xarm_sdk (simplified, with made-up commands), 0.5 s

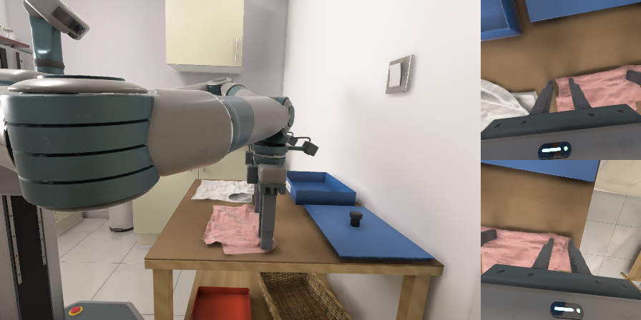R 621 -200 21, 0 0 -100, 0 -100 0, 38. L 623 -6 21, 0 0 -100, -1 -100 0, 40. Base. Camera 553 -689 278, 2 98 -18, 100 -1 4
right.set_servo_cartesian([621.4, -199.9, 21.3, -179.8, 0.0, -0.3])
right.set_gripper_position(250)
left.set_servo_cartesian([623.4, -6.2, 20.7, -179.8, 0.3, -0.4])
left.set_gripper_position(268)
base.move(0.0, 0.0, 0.0)

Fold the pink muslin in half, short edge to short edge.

right.set_servo_cartesian([608.2, -199.9, 15.5, -180.2, -0.1, -0.6])
right.set_gripper_position(271)
left.set_servo_cartesian([609.9, -5.1, 15.7, -180.1, 0.1, -0.5])
left.set_gripper_position(273)
base.move(-0.2, 0.0, 0.0)
